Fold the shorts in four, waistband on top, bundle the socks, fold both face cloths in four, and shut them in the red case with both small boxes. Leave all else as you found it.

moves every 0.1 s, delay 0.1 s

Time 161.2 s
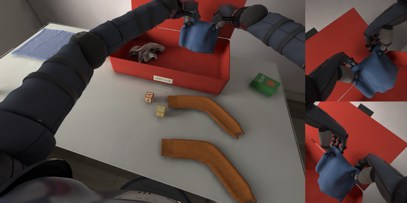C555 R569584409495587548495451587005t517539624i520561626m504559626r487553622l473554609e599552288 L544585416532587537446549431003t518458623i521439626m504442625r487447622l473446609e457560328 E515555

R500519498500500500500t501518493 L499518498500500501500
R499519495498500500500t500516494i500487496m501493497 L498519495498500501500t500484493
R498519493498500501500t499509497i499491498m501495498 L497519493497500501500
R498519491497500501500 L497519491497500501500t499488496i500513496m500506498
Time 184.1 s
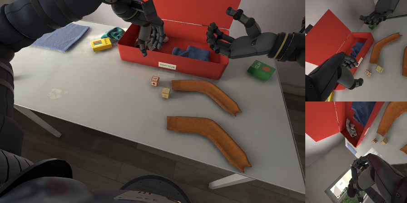C555 R546547346425449542464585538046t515517624i521577625m504577625r488578622l472580609e632551247 L499573350500600500428500430046t515483624i521423626m504423626r487422622l472420609e405549318 E515555

R523519520457519542500
R524526517457520541500
R523526512459520540500
R520520507463520538500
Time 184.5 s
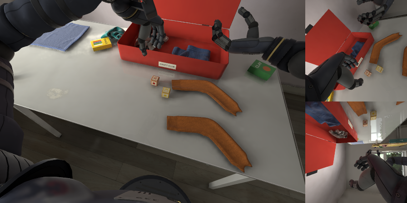C555 R558554356476460588422562507046t515517624i521577625m504577625r488578622l472580609e633550247 L499572350500600500428500430046t515483624i521423626m504423626r487422622l472420609e405548318 E515555

R518516502465520536500e501501498
R514516496466519534500
R510520490466517532500
R505520485467516530500
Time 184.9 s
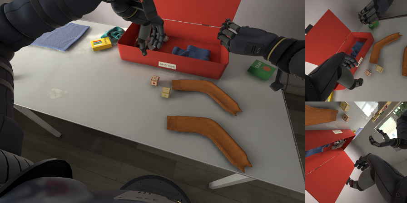C555 R567564358513509599402517512046t515517624i521577625m504577625r488578622l472580609e633550246 L499572350500600500428500430046t515483624i521423626m504423626r487422622l472420609e405548318 E515555

R503522481467516527500e501498497
R508522479468517524500e502502494
R520525478469519521500
R531525477471520519500
